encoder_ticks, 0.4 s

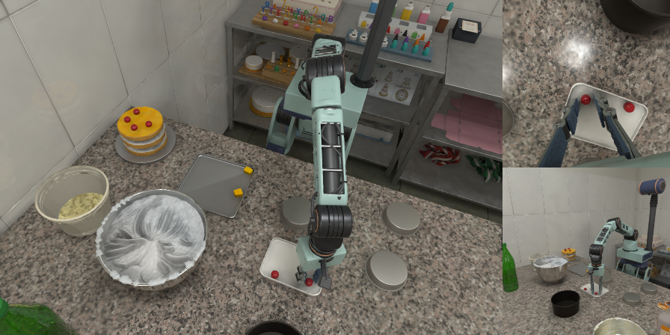R joints -7 63 17 53 -16 66 -13, 673 165 898, 0 0 -100, 57 -82 0, 33. Torso joints 382. Base. Camera 1096 137 1784, -61 -22 -76, -37 93 3
1967,2765,2238,2653,1861,2799,1898,33,382,0,0,2048

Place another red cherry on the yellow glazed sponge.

1966,2767,2238,2652,1860,2798,1898,18,382,0,0,2048
